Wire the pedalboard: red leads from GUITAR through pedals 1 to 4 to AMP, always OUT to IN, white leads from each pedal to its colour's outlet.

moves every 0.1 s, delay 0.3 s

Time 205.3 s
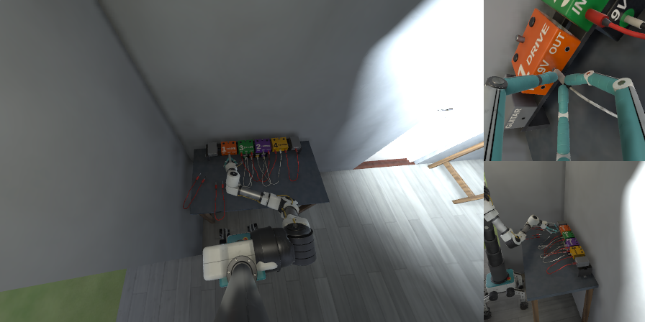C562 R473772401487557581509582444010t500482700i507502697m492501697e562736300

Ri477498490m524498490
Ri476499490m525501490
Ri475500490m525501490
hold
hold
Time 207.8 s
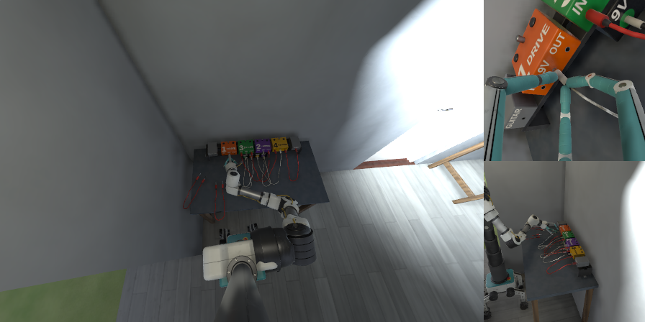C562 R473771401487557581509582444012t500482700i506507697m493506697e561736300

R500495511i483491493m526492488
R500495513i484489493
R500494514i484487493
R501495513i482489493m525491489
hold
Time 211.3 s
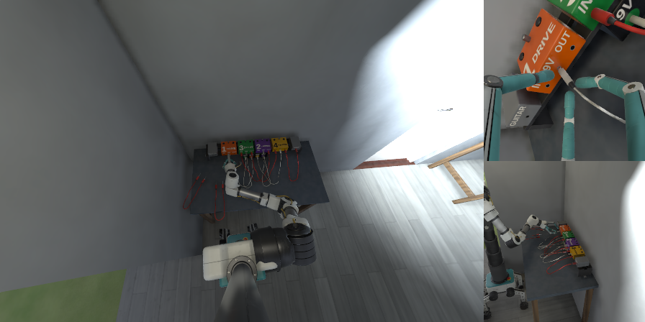C562 R472770401487548587508588453034t500475700i517516699m483515699e562737297

R498500503
R498500504i501499500
R499499503501500500500
R499499501
hold
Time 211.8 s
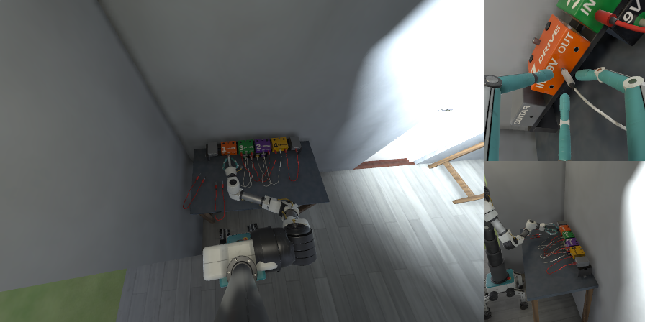C562 R472771401485538591507593463037t500475700i521513700m479513700e563738295

hold
R499500497500503500500t500504500i498499500m503498500
R499502495500506500500t500506500i496498500m505497500
R498503494500508500500t500506500i496498500m505497500
R499504494500508500500t500502499i499499500m502499499
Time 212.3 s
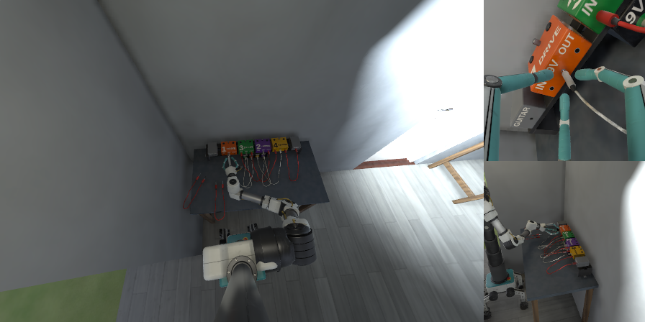C562 R472771402485537592506593464036t500475700i521512699m479512700e562738295

Rt500508498i491495498m509494497
Rt500501500i498499500m500499500
Rt500498501m498501501
hold
hold
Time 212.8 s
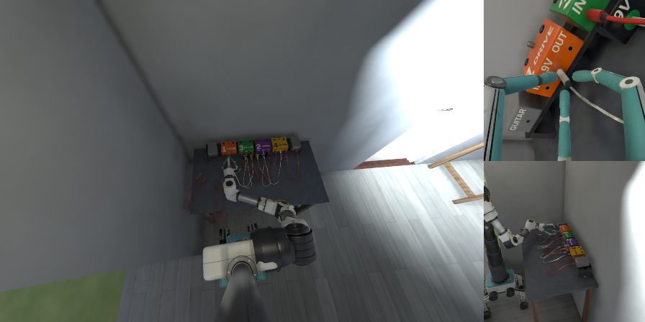C562 R472772401494537593503593463015t500486699i513507698m489506698e557740294

Ri488493499m512493499
Ri482490493m518489493
Ri483490493m517490493
Ri480490491m518491492
Ri479494491m522495491
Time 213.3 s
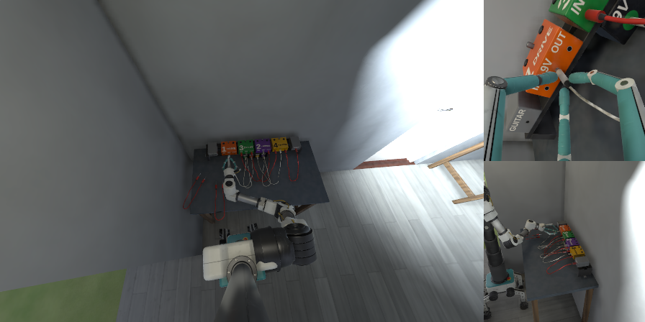C562 R472772401494537593503593463011t500482700i508503698m492503698e557740293

Ri477497491m524498491
Ri475500490m526502490
Ri474502490m526502490
Ri474502490m526502490
hold
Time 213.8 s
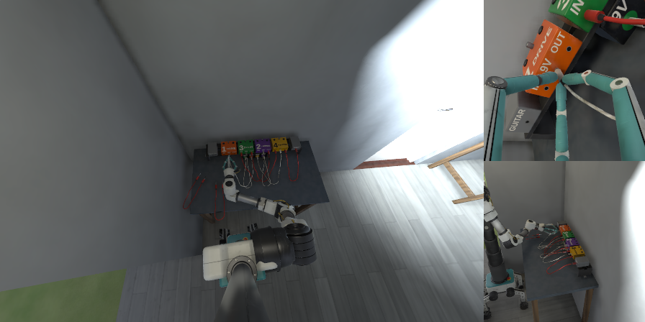C562 R472772400494537593503593463008t500482700i507501697m494499697e557740293

hold
hold
R501498500
R501497501
R502496503
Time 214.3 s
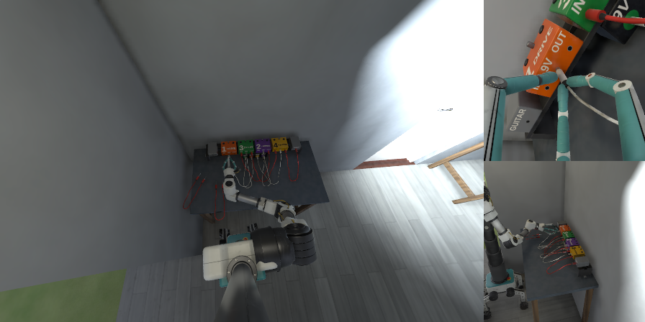C562 R472772401494537593503593463010t500482700i506507698m493501697e557740294

R501496505
R501497506
R501497508
hold
hold
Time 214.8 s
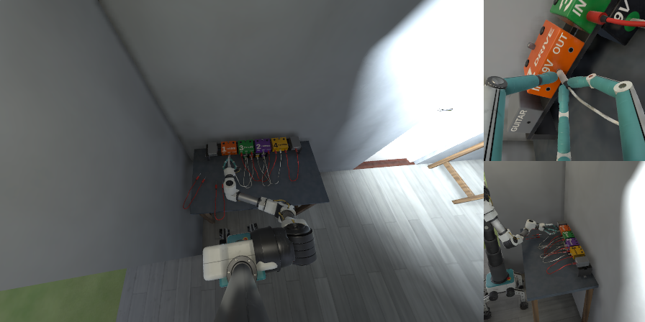C562 R473772402493537592503593463012t500482700i505509698m493504697e557740295

Ri476492489
R502499506m517497494
hold
hold
hold
R503498506
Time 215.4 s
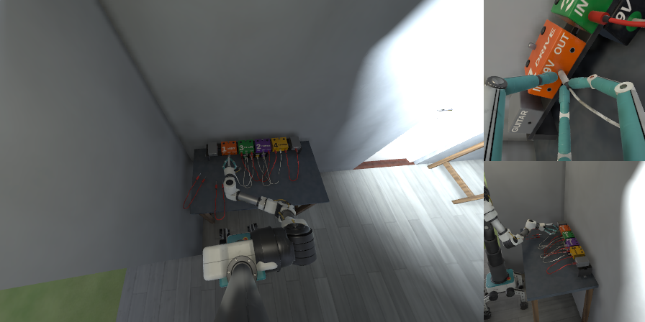C562 R473771402493538592503593463013t500482700i504511697m492505697e558739295

R504497506
R505496507
R505496508
R506496509
R506497510
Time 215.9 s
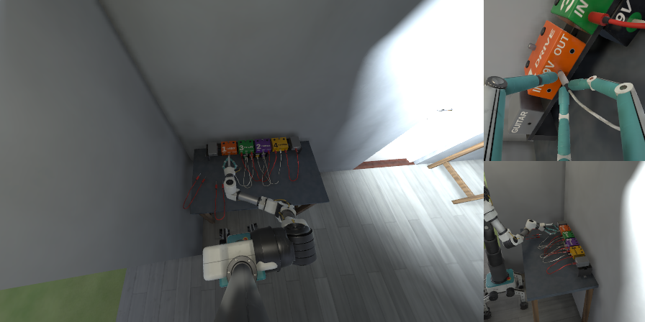C562 R473771403493538592503593462014t500482700i503511697m490505697e558739295

R505497510501502499500
hold
hold
hold
R505500511
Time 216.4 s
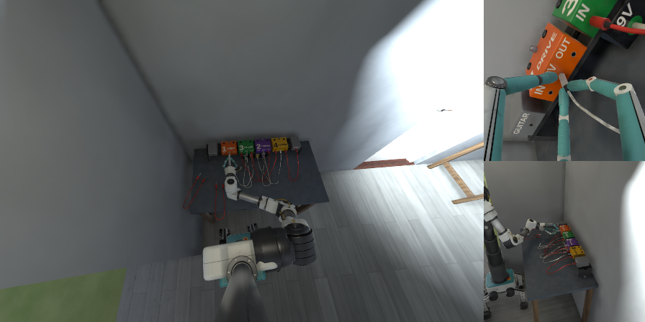C562 R474770403493538592503593462015t500482700i501510696m489506697e559739296

R505500512
R506500514
R507500515
hold
hold
Ri479494490m513497497
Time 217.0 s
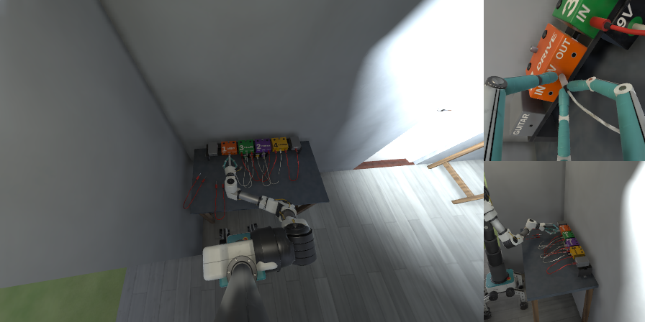C562 R475770404493538592503593462015t500482700i501510696m488506696e559739297

Ri478496490
Ri477497490
R502499510i515502504m498501504
R500499507i518501505m498501505
R499500505i520500505
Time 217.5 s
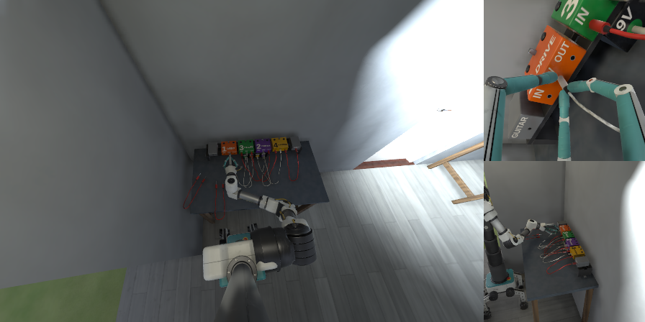C562 R475770405493538592503593462019t500482700i499513695m486508696e559739297

R498501501i508496501m501500503
R496499492i500496500
R495494488i497497499m503500500
R495490486m503500499
R494484479499500500500
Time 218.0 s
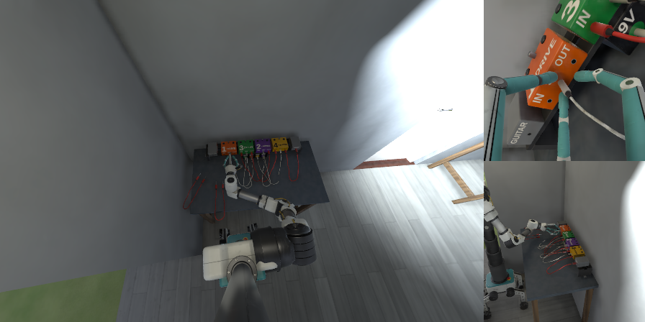C562 R475770405494537593503593463027t500482700i518510700m482510702e558739295

R494480468498500500500i499500500m501499499
R491483454495500500500m500499499
R488490444493500499500
R484496438492500499500
R484497436492501499500
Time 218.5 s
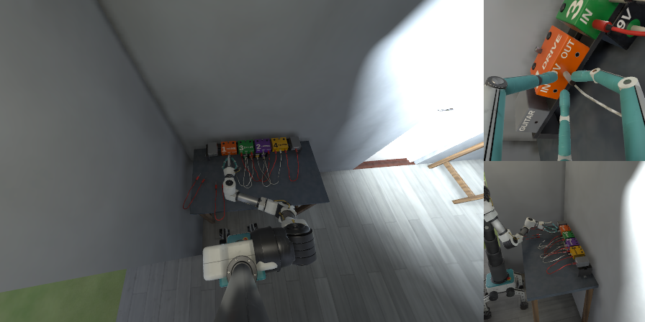C562 R472765396494539592503592461023t500482700i516509699m485509700e558741291

R484497435492501499500
R484500436492501499500
R485509439492500499500
R486520444492501500500
R489536455494501500500
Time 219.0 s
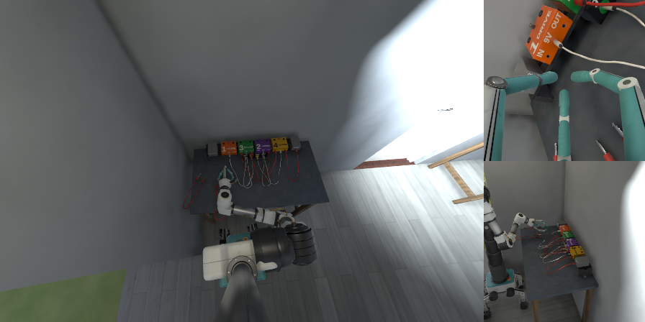C562 R466764368495550586504587450023t500482700i515509700m485509700e553746279

R492548468496500500500
R495548480
R497540488
R498524493499500500500
hold
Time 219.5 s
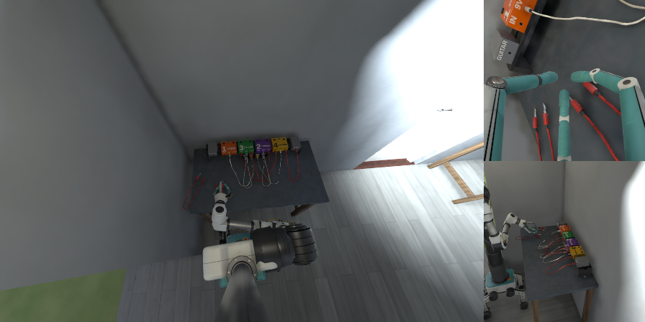C562 R461781347495558581504581442023t500482700i515509700m485509700e551749268

hold
hold
hold
R499508504
R499517508500499500500
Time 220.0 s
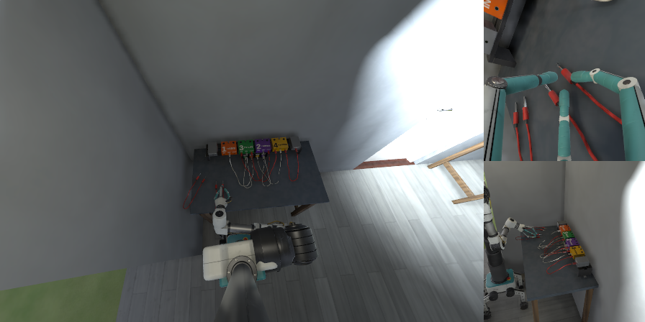C562 R461787345495559581503581441023t500482700i515509700m485509700e551749267

R499520508
R499517505
R499510501
hold
Ri500503501m499503501
Ri500505501m498505501
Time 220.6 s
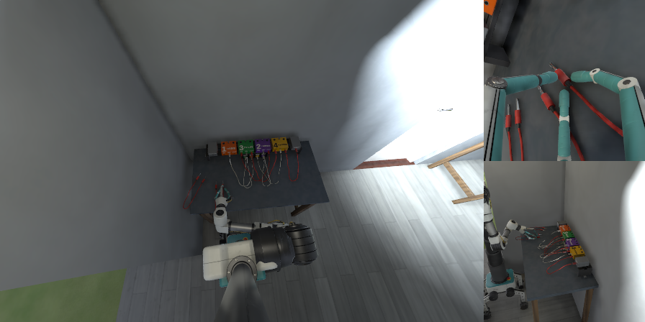C562 R461793348495559581504581441021t500482700i515507699m485507699e551749268

hold
Ri487496499m514495497
R499502500i476491491m524490491
Ri481493492m519492492
Ri483496492m517495492
Ri484500494m516499494
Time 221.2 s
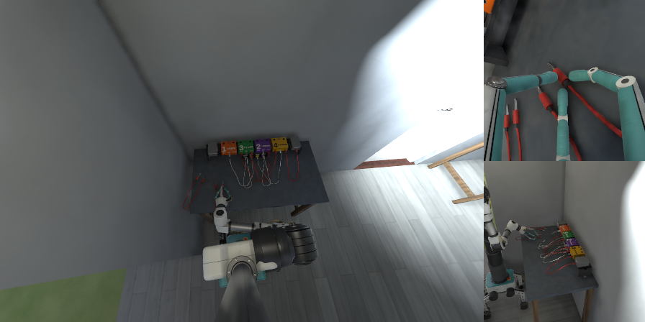C562 R460794348495559581504581441010t500482700i508501698m493502698e551749268

hold
hold
Rm515498494
hold
hold
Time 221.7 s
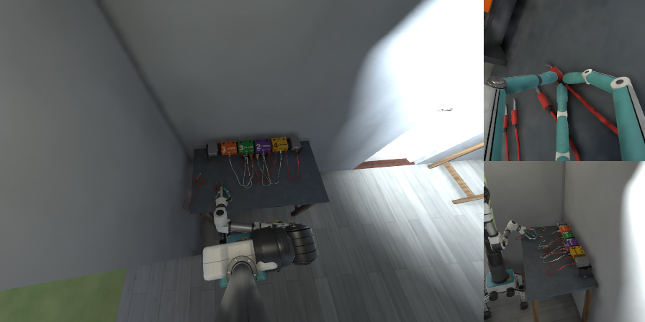C562 R460794348495559581504581441009t500482700i508500697m494500696e551749268

R500483500
R502466501
R507449504
R514442508
R523442515
R532448520
R542464526
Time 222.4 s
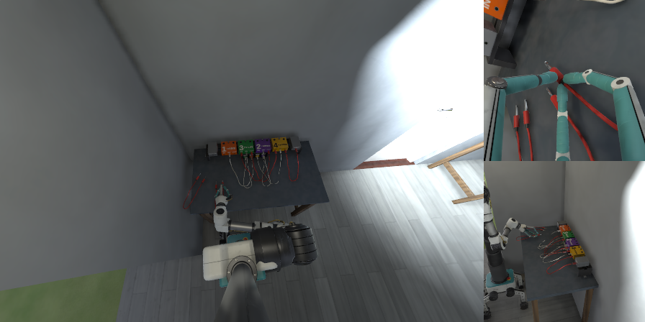C562 R462782349494559580504581441009t500482700i508500697m493500696e553749270

R550479530
R555490533
R557495534501500500500
R557498534
R557499534
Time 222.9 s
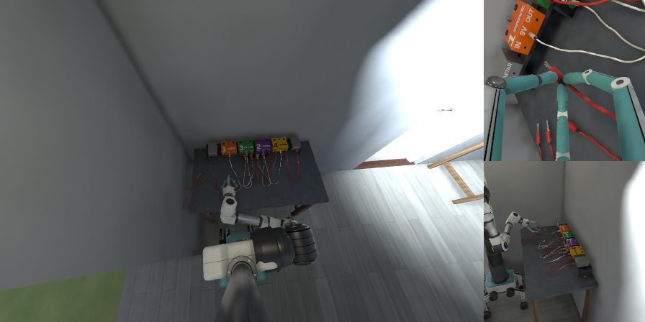C562 R480765360494559580504581441009t500482700i508500697m493500696e568745275

R556499534501500499500
R556498535
R556498535
R556499534
R552504534
